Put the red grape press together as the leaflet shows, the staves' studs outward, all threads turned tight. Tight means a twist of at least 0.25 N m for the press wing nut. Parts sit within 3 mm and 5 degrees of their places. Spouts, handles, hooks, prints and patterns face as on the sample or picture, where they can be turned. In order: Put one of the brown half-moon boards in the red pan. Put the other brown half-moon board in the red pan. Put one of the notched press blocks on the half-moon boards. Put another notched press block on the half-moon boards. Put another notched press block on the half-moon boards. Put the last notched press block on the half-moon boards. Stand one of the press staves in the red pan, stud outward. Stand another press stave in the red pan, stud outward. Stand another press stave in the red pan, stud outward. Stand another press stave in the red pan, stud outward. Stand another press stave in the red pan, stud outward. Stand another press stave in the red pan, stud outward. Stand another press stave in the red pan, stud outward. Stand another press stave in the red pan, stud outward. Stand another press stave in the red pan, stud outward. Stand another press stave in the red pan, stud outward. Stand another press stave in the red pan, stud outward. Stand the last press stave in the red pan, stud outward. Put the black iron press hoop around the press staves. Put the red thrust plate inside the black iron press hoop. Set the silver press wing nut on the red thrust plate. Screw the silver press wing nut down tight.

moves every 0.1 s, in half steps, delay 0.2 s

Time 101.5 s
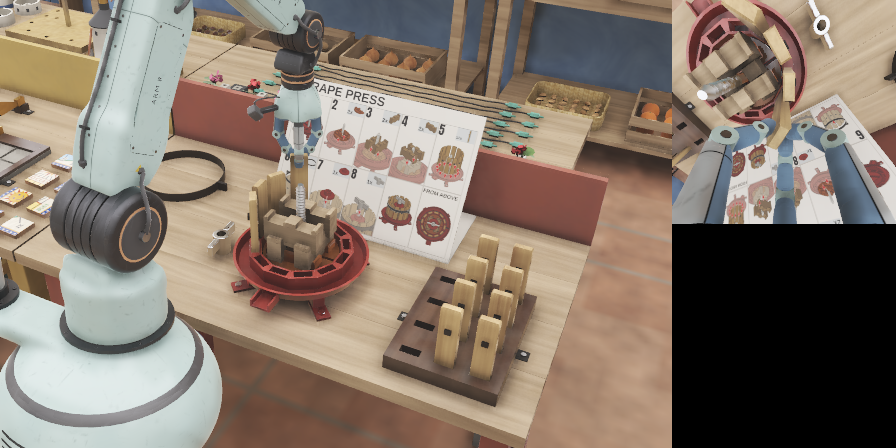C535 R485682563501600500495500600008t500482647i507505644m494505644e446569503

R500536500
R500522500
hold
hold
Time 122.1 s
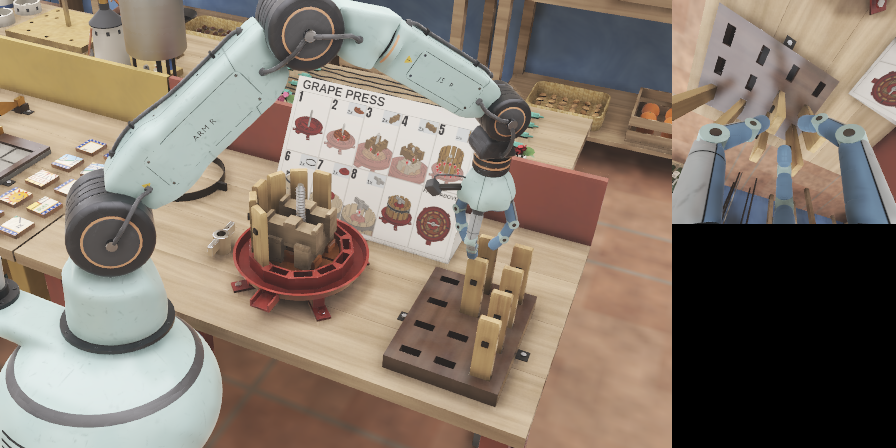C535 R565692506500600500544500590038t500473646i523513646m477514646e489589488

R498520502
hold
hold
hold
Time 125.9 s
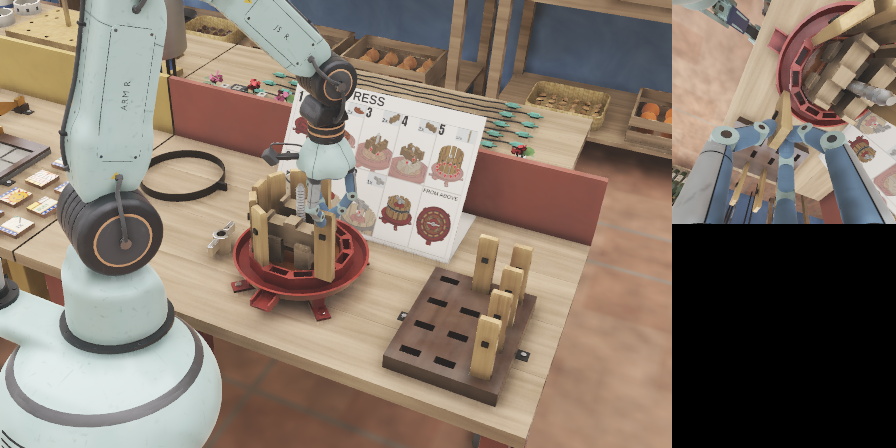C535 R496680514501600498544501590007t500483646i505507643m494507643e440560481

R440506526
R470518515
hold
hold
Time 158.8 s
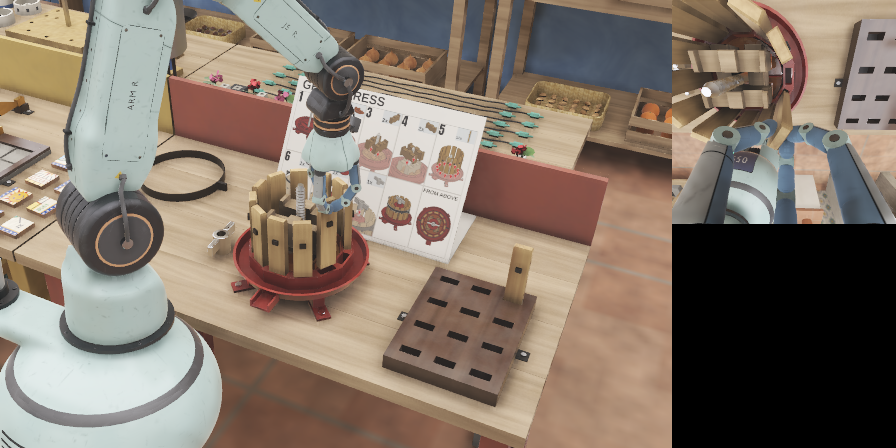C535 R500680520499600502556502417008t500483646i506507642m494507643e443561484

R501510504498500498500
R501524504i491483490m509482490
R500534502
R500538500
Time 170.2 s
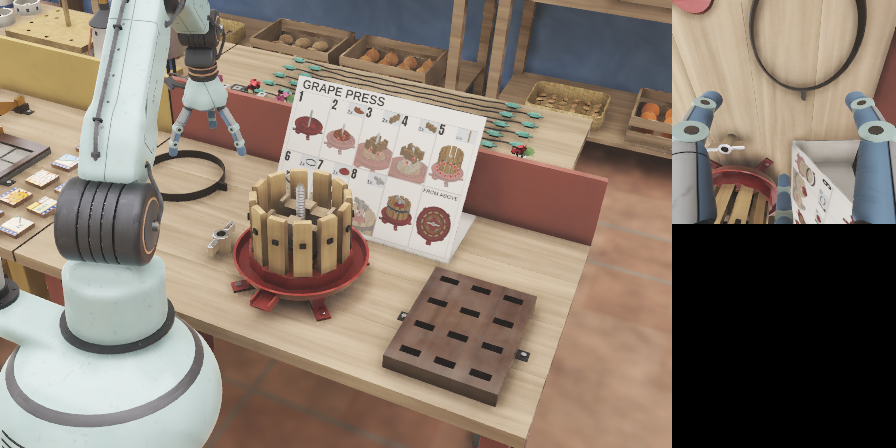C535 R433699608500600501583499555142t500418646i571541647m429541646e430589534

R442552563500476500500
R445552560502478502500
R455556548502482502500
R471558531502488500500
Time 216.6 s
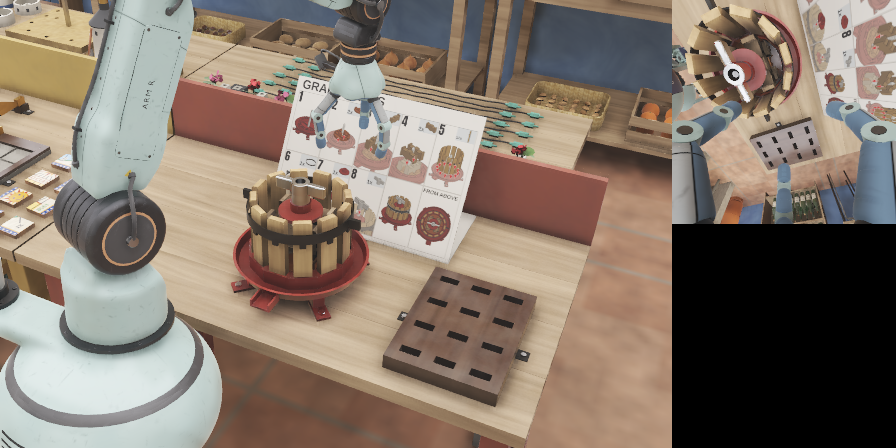C535 R511658543501600500597499523105t500439646i552530647m448530647e448564491

hold
hold
hold
hold
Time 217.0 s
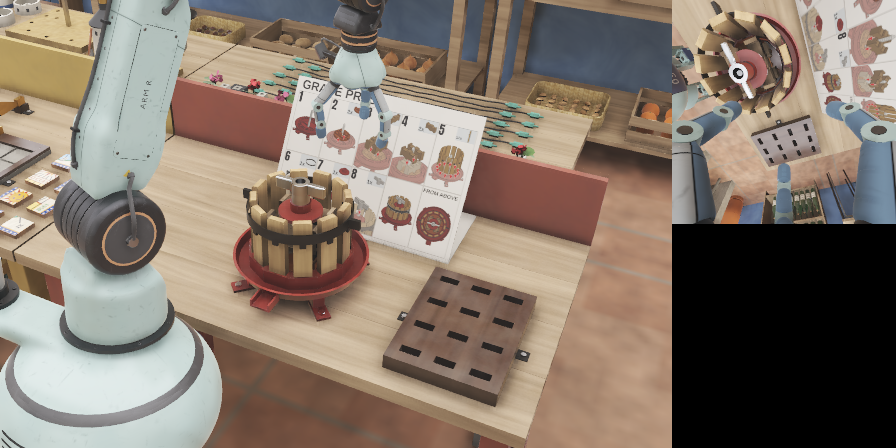C535 R511655543501600500597499523105t500439646i552530647m448530647e447564490

hold
hold
hold
hold
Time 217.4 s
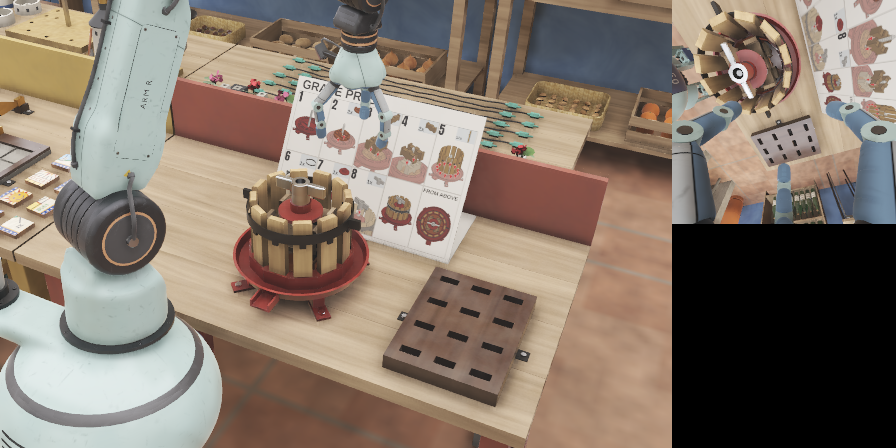C535 R511655543501600500597499523105t500439646i552530647m448530647e447564490

hold
hold
hold
hold
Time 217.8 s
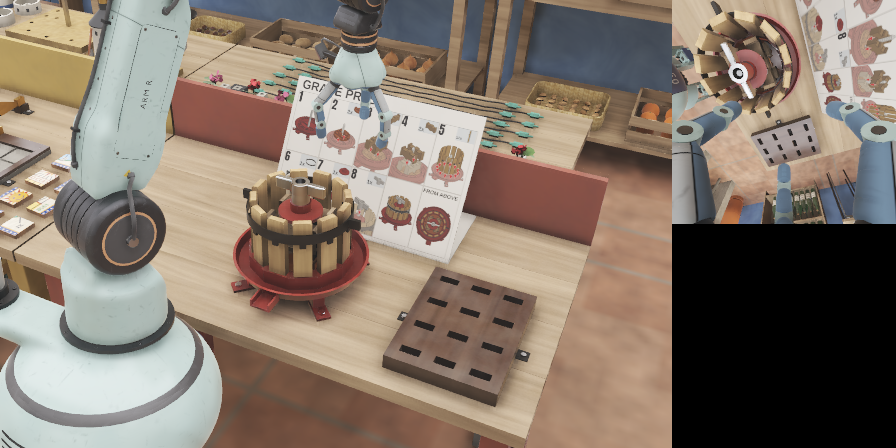C535 R511655543501600500597499523105t500439646i552530647m448530647e447564490

done
